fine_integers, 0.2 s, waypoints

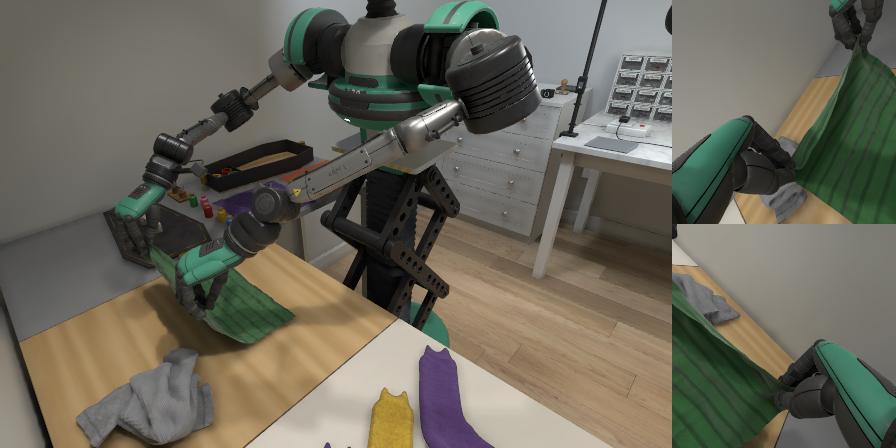R 598 -164 900, 19 5 -98, 95 23 20, 0, tips 12 42 124, 20 50 125, 4 51 126, -13 47 121, -28 49 110. L 595 96 907, 16 -12 -98, -80 56 -20, 0, tips 14 -39 126, 20 -51 126, 4 -51 126, -13 -47 122, -28 -49 109. Base. Camera 772 616 1330, -59 -63 -50, -71 70 -5
59780,-16365,89997,18606,23685,2343,0,1223,4169,12449,2024,4998,12547,409,5073,12640,-1270,4693,12144,-2798,4889,10956,59499,9609,90708,-14071,26999,-2747,0,1391,-3864,12553,1986,-5056,12563,431,-5129,12576,-1252,-4694,12160,-2798,-4885,10928,0,0,0

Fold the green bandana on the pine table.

60323,-16465,89860,18487,23645,2449,0,1699,6112,11704,1955,3861,12106,471,4402,12311,-1268,4682,12141,-2771,4945,10953,60153,9690,90577,-13958,26924,-2922,32,1701,-6085,11738,1948,-3896,12137,481,-4509,12314,-1250,-4768,12154,-2788,-4951,10928,5,-11,-2
